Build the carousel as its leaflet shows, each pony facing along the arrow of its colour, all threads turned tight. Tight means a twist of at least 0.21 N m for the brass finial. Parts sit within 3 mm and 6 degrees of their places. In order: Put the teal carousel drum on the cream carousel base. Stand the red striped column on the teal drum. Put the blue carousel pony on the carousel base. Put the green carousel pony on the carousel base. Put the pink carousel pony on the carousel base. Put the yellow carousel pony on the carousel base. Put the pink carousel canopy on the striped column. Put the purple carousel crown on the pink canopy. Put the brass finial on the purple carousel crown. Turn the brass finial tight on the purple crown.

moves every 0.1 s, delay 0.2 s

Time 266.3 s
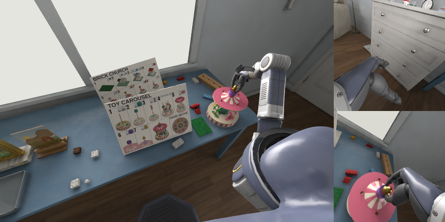C551 R594615386499600501498499600013t508525625i522561626m507545570r490542561l478541555e589608298 L398709192424564510513500599096t515512623i521394624m504394625r487393622l472396602e431616175 E478550

Rt496499500i504501500
Rt493503500i507498500
Rt491505500i508495500
Rt494507500i505494500
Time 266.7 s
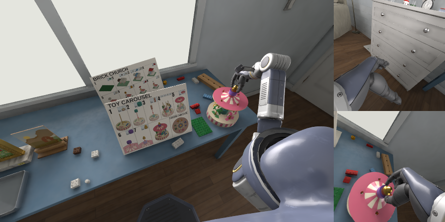C551 R594615386499600501498499600017t505522625i525565626m507545570r490542561l478541555e589608298 L398709192424564510513500599096t515512623i521394624m504394625r487393622l472396602e431616175 E478550

Rt500508500i500492499
Rt508512499i494488497
Rt512514498i491485495
Rt514509499i493488496
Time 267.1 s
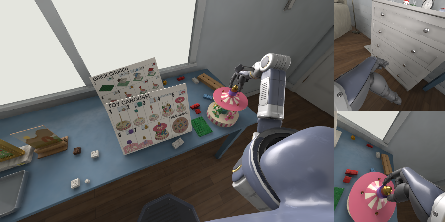C551 R594615386499600501498499600006t499530625i531557626m507545570r490542561l478541555e589608298 L398709192424564510513500599096t515512623i521394624m504394625r487393622l472396602e431616175 E478550

Ri494489496
hold
Ri494489495
hold
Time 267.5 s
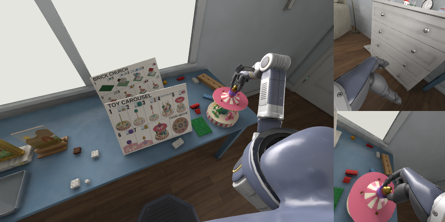C551 R594615386499600501498499600006t503530625i529556626m507545570r490542561l478541555e589608297 L398709192424564510513500599096t515512623i521394624m504394625r487393622l472396602e431616175 E478550

hold
hold
Ri494488495
hold
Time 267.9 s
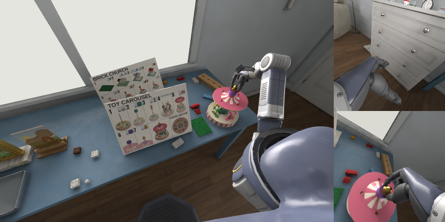C551 R594615386499600501498499600006t503529625i528557626m507545570r490542561l478541555e589608298 L398709192424564510513500599096t515512623i521394624m504394625r487393622l472396602e431616175 E478550

Rt508513498i494487495
Rt503507499i498494498
Rt497499499i502501499
Rt496497500i503503500
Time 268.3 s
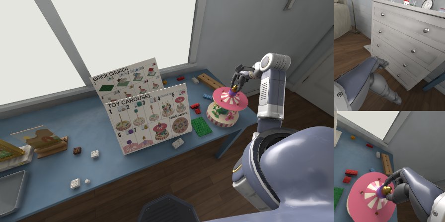C551 R594615386499600501498499600007t503529625i527557626m507545570r490542561l478541555e589608298 L398709192424564510513500599096t515512623i521394624m504394625r487393622l472396602e431616175 E478550

Rt500495500i500505500
Rt507493500i494507500
Rt513494500i489506500
Rt513495500i488504500
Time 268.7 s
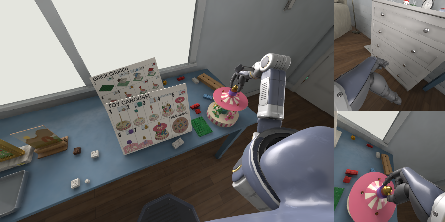C551 R594615386499600501498499600013t501525625i529561626m507545570r490542561l478541555e589608298 L398709192424564510513500599096t515512623i521394624m504394625r487393622l472396602e431616175 E478550

Rt499502500i501501500m500500501
Rt502503500i497504500m499499504r500498503l500499502
Rt502503500i496504500m499499504l501498503
Rt505506500i494499500r500499504l501499504
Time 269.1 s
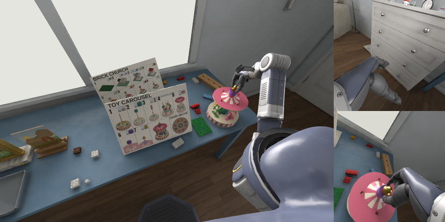C551 R594615386499600501498499600019t511521625i520566626m507545570r490542561l478540555e589608298 L398709192424564510513500599096t515512623i521394624m504394625r487393622l472396602e431616175 E478550

Rt503504500i498496500
Ri500494499m500500501
Rt501503499i500494500
Ri500495500
